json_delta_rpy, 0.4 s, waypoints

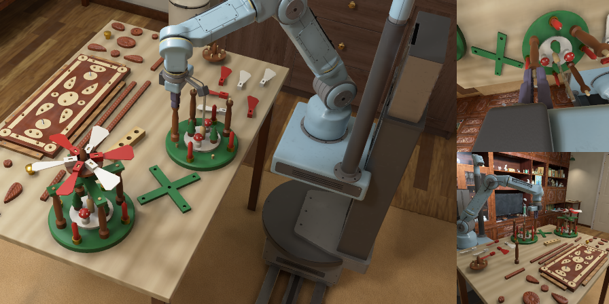R 449 396 191, 0 0 -100, 0 -100 0, 6. Base. Camera -42 1494 1163, 20 -69 -69, -93 -35 8

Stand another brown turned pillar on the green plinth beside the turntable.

{"arm": {"position": {"x": -6.8, "y": 0.9, "z": -6.8}, "rotation": {"roll": 0.0, "pitch": 0.1, "yaw": 0.0}, "grip": 0.00}, "base": {"forward": 0.0, "left": 0.1, "turn_left": 0.0}}
